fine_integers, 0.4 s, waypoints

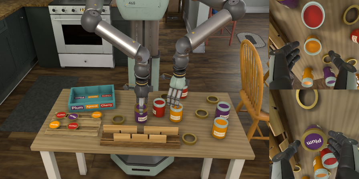R 479 18 898, -3 -1 -100, -100 -1 3, 81, tips 0 -50 145, 23 48 147, 0 49 147, -23 48 147. L 451 203 935, -1 0 -100, -91 41 1, 83, tips 0 51 145, 23 -49 146, 0 -50 147, -23 -50 146. Base. Camera 1536 79 1703, -83 -8 -55, -8 100 -2
47864,1831,89780,22181,-21855,-209,8060,0,-4962,14467,2303,4808,14707,0,4868,14653,-2303,4788,14684,45099,20316,93501,17007,-26292,-129,8308,0,5100,14485,2303,-4917,14647,0,-4978,14669,-2303,-4968,14637,0,0,0

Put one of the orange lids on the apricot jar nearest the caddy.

47844,-194,92270,22371,-21670,-193,7153,0,-4561,14467,2303,4408,14707,0,4368,14653,-2303,4389,14684,45546,20442,90450,17030,-26339,-68,8012,0,4800,14485,2303,-4718,14647,0,-4778,14669,-2303,-4768,14637,-11,-10,0
